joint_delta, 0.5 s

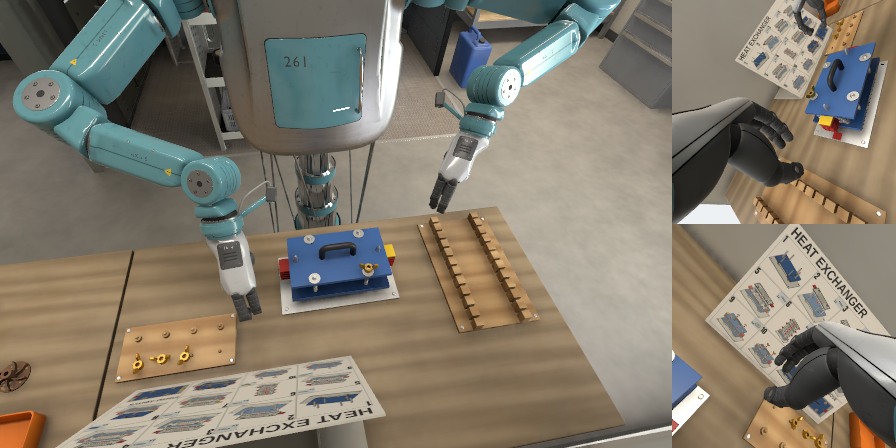R joints 64 44 -82 106 33 -66 68, 498 -176 163, 0 0 -100, 100 6 0, 33, tips 15 23 125, 24 70 125, 7 71 125. L joints 72 75 -93 136 47 -47 40, 360 221 214, 1 0 -100, -82 57 -1, 32, tips 15 -23 124, 24 -70 125, 7 -70 125. Torso joints 459. Base. Camera 796 -80 733, -60 11 -79, 16 99 2

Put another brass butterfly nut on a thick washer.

R501591411260805884004501t500500500i500500500m500500500 L500500500499500500500499t500500500i500501500m500500500 B500500500
